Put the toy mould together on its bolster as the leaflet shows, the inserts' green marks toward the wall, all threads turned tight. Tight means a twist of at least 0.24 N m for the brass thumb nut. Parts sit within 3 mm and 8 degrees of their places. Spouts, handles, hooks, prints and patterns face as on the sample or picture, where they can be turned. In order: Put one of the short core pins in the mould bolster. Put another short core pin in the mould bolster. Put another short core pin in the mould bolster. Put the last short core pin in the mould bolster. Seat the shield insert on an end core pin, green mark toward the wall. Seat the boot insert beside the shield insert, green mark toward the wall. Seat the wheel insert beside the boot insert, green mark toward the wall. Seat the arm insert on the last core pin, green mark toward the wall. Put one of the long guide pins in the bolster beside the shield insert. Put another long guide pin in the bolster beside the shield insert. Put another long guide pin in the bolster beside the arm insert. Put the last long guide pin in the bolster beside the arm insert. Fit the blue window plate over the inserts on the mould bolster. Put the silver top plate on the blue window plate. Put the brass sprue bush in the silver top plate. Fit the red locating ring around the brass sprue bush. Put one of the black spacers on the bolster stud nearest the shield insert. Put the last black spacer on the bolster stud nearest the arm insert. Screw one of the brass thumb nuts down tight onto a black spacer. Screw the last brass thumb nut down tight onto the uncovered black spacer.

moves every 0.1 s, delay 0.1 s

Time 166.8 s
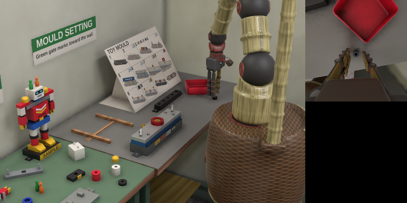C524 R578742819500600500563500577038e587594749

hold
hold
hold
R501498498
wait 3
R501502499
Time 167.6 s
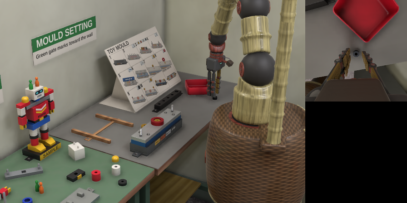C524 R578742818500600500563500577038e587594749

R501507499501499501500
R501510498
R501509499501500500476
R501505499
R500502499500500500500
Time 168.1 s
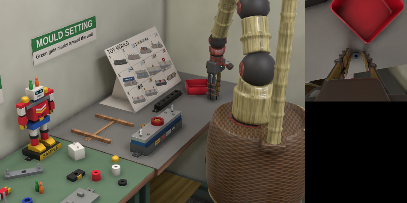C524 R578747818500600501563499578038e587597750

hold
hold
hold
hold
hold
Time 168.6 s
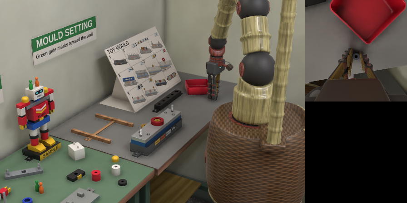C524 R578747818500600501563499578023e587597751

hold
hold
R501489498
R499478496500499500500
R494465489500497500500
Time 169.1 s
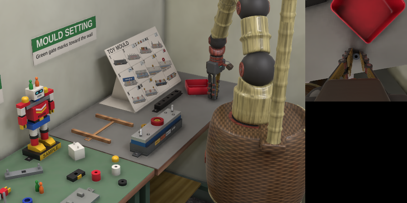C524 R578745818500600501563499578022e587597750

R488460479500494500500
R480461468500491500500
R475466460499488500500
R472474455499487500500
R470479454499486500500
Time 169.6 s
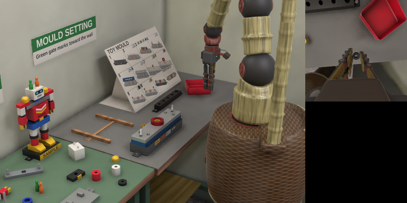C524 R569728805500600502551498586022e584582737

R469485452499486500500
R469487452499485501500
R469489451499485501500
R469490450499485501500
R469490450499485500500
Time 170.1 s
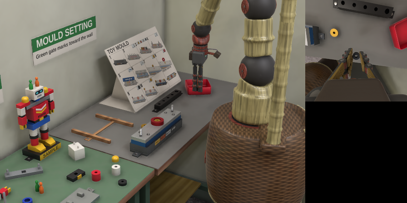C524 R553721781500600502529498596022e579571720

R468490450499485500500
R468490451499485500500
R468491451499485501500
R468490451499485501500
R469490450499485501500
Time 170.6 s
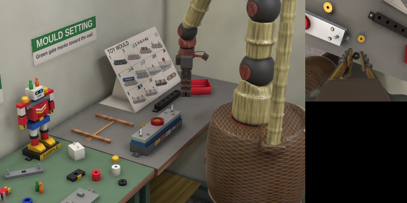C524 R536716754500600502501498600022e573564701

R469490450499485501500
R468490451498485501500
R467490451498486500500
R468491451499486500500
R468490450499485501500
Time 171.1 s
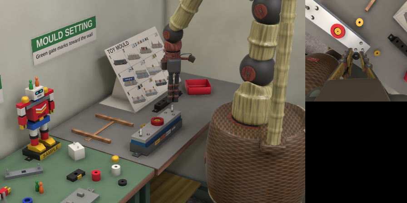C524 R521713732500600501478499598022e571561691

R468490450499485501500
R468490450498485501500
R468492451499485501500
R468494451499485501500
R468498451499485500500
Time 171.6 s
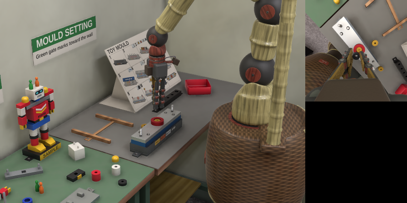C524 R504708705499600502452498588022e568560679

R469504453498486500500
R471511457498487500500
R478519468498490501500
R486522479499493501500
R494520490499496501500
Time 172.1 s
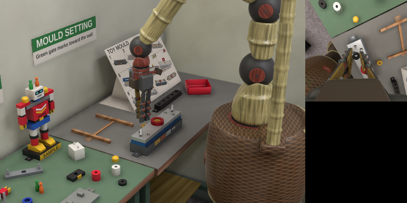C524 R492714687500600501436500577022e558563675

R498514496
R500507500
hold
R501499501
hold
hold
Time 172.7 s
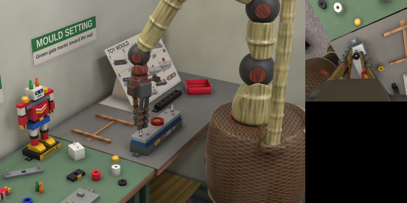C524 R491719685499600500435500576022e553566675

hold
hold
R501499502
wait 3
R501501500
R501503500500499500500
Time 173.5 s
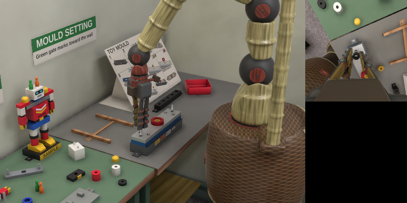C524 R490719685499600500435500576022e553566675

R501505501
R501506501
R502509501
R502511500
R501512501500500501500
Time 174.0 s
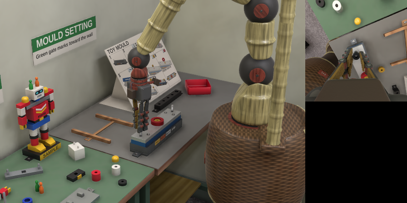C524 R490723685500600500434500575022e550568675

R501512501
R501510501
R502507500
hold
hold
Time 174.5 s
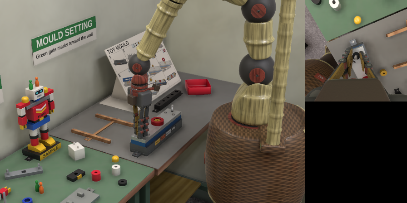C524 R490729685499600500434499575022e546571676

R502500501500500500510
R501500501500500500509
hold
hold
hold
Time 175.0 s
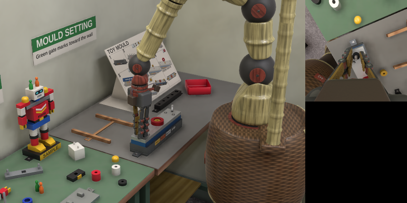C524 R491729685499600500434499575026e546571676

hold
R502497500
R502490500
R501482500
R500472501
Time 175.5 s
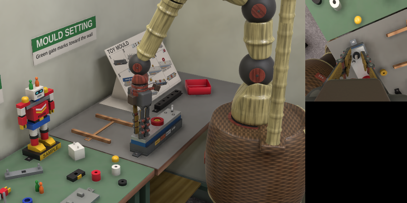C524 R490726685499600500434499575031e548569676

R502466501500500500507
R501465501
R501470500500500499500
R501479500
R500486501
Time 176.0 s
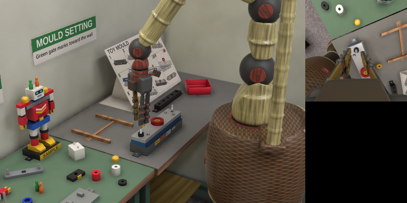C524 R491713685499600500434499575033e557563674

hold
hold
hold
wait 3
B500499497
B502497489
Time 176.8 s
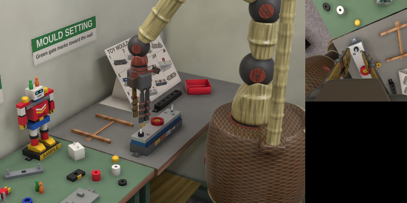C524 R491711685500600500434499575038e559562674

B504493476
B506490463
B507486450
B508483440
B509481430
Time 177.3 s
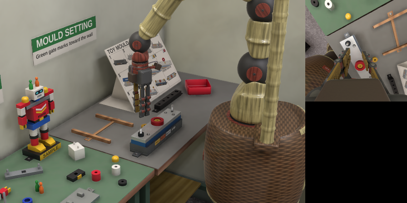C524 R491711700500600501441499581038e558562682

B510479424
B510477419
B511476417
B511477416
R502498500 B511478418
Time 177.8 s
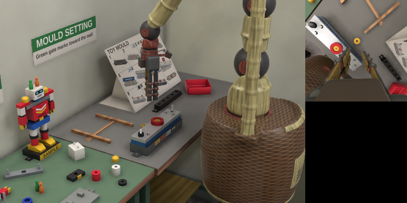C524 R502711740500600500464499593038e562562705

B510478423
B509480430
B508483439
B507486449
B505489460
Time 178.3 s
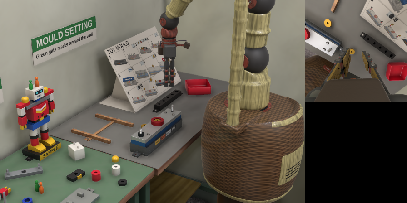C524 R522710775500600500490500599038e571562726

B504493473
B502497487
hold
hold
hold
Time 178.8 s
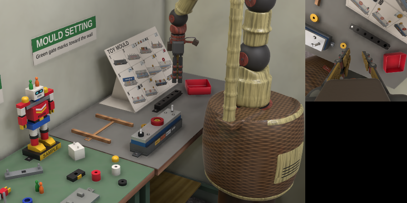C524 R530710785500600500498500600038e574562732

hold
hold
R502498510
R502496521500499500500
R502494537500498500500
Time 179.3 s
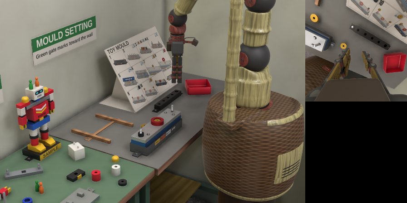C524 R529710786500600501498499600038e574562733

R503493549500498500500
R504493557500498500500
R504492559500498500500
R503491560501497500500
R503491560
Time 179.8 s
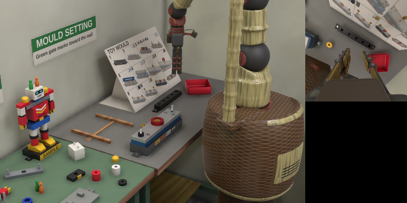C524 R530708810500600499494501600038e572567746

R503491559501498500500
R503492559501498500500
R503492560501497500500
R503492560501497500500
R503492560
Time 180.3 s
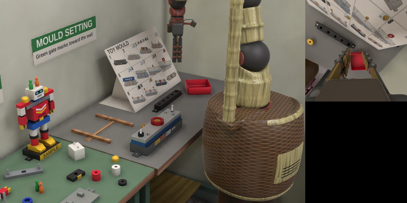C524 R531704840500600499490501600038e570575763

R502493559502498501500
R502495558502497500500
R502497558501497500500
R502502558501497500500
R501508558
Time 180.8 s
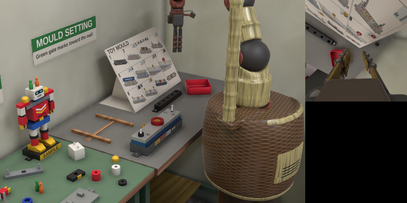C524 R532702874500600499485501599038e568594785

R502517554501498500500
R501524549501498500500
R501536539502498500500
R500546529
R500553515
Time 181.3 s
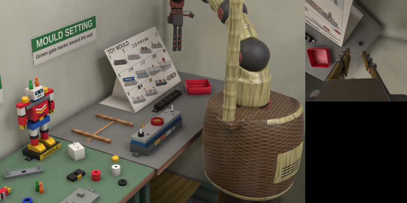C524 R532712898500600499482501598038e566618800

R500554505
R500548498
R499539496
R499527497
R499518497
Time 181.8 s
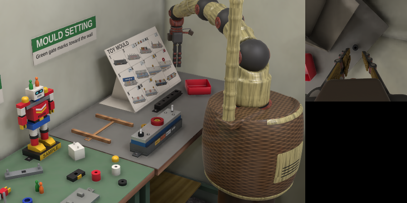C524 R533737902500600500482500598038e565637805

R500507498
R500501497
hold
hold
hold
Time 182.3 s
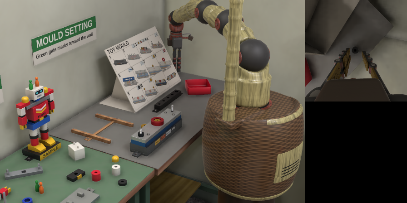C524 R532742902500600501482499598038e565640806

hold
hold
R500497496
R500497495
hold
hold
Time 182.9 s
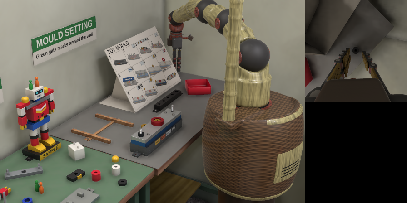C524 R532742902500600501482499598038e565639806

hold
R500502498500499501500
R500506497
R500509497
R500508497500500500476
R500505497
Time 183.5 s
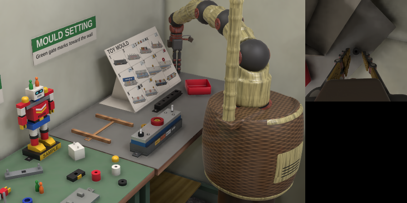C524 R532745901499600501481499598038e565641806

R500501498
hold
hold
hold
hold
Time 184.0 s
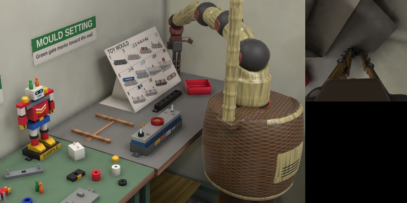C524 R532747901499600500481500598024e565643806

hold
R500489497
R500477497
R500460498
R501450497
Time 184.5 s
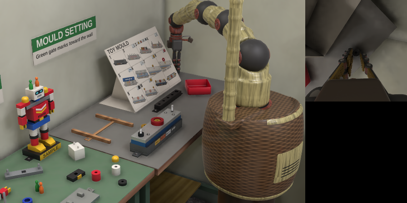C524 R532742902499600501481499598022e565637805

R501442496
R501440492500499500500
R499442484500497500500
R498446473499494499500
R498454461499492499500
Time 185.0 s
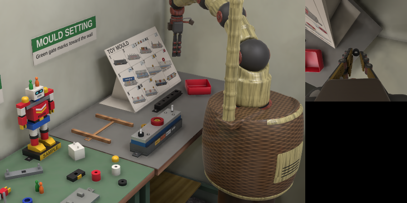C524 R532717899499600501479498598022e566620801

R498462453499490500500
R498472446499489500500
R497479443499488500500
R496486441499487500500
R496490440499487500500
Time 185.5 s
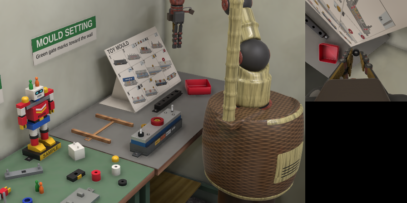C524 R531700877499600501463498593022e568592784

R497494440499486499500
R497497440499486499500
R497499439499487500500
R496499439499487500500
R497498439499487500500
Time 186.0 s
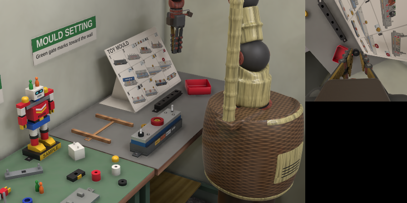C524 R529698847500600501442499582022e570575764

R497498440499487500500
R497499440499487500500
R497499441499487500500
R497499440499487500500
R497499440498487500500
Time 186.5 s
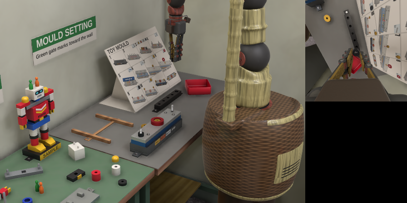C524 R528698817500600501425499567022e573565745

R497499440498487500500
R497499441499487500500
R497500441499486500500
R498501441499486500500
R497502441499487500500
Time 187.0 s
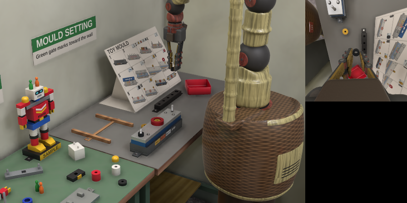C524 R526699785500600501411500545022e578558725

R498505441499487500500
R498509442498487501500
R498514444498488501500
R498521450499489500500
R498527456499490500500
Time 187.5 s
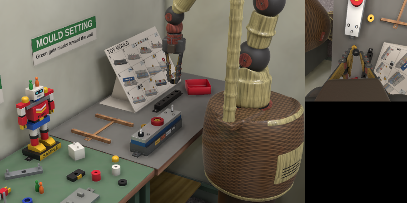C524 R525703758500600500404500527022e582556715

R498530469499493501500
R499529480499495501500
R500522491
R501515497
hold
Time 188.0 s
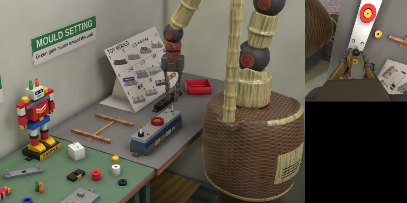C524 R524717744500600500401500515022e574560716

R502502500
hold
hold
R501498500
hold
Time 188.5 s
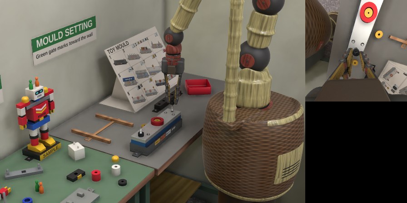C524 R524719744500600500401500516022e573561717

hold
R502499501
R502499502
hold
R502498501
hold
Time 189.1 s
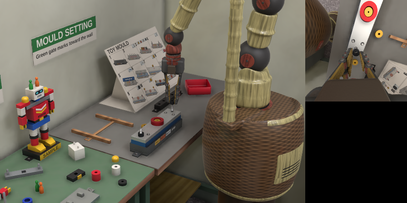C524 R524719744500600500401500516022e573561717

hold
R502501499
R502504499500499500500
R501505499
R501506500
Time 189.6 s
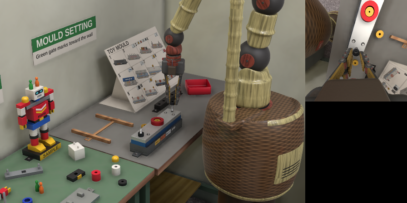C524 R524720744500600500401500515022e572562717

R502508500
R502511500
R502512500
R501512500
R501510500
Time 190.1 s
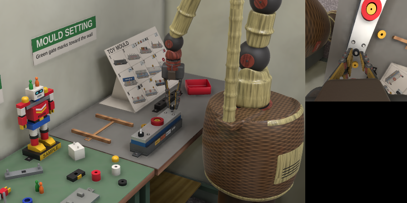C524 R524726744500600500401500515022e568564720

R501507500
hold
hold
R502499500
hold
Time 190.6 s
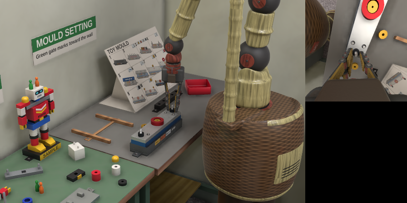C524 R524729744500600500401500515022e565566721

hold
R501499500500500500510
R501499500500500500509
hold
hold
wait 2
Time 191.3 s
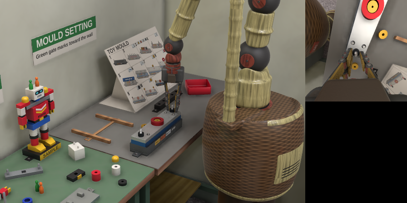C524 R524729744500600500401500515029e565566721

hold
hold
R502494499
R502486500
R502477502500499501500
R503470505500496500500
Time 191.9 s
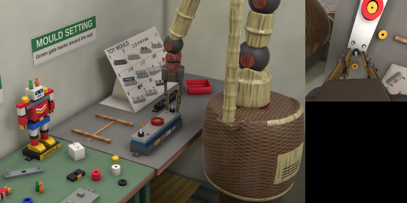C524 R524727744500600500401500515031e567565720

R505472512500491500518
R507481521500485500500
R510499532500479500500
R511515539500473500500
R512530539500473500500
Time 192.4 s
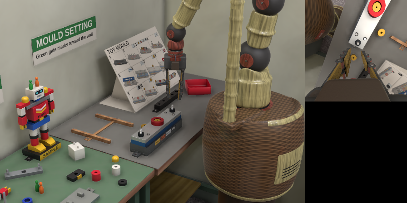C524 R526717752499600500400499495037e574561720

R510537532501477500500
R508539522502484500500
R506535512502491500500
R504528505501496500500
R502519501
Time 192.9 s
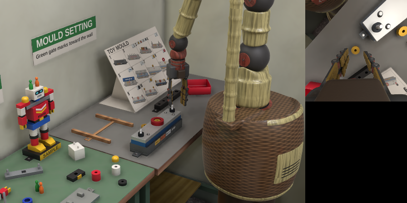C524 R530735767500600500407500462049e564571735

R502510500
R501503500
hold
hold
hold
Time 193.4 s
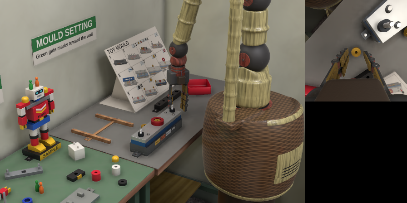C524 R530740767500600500408500461049e561575738

R502502500
R502506500
R502509499
R501510500501499501500
R501509500
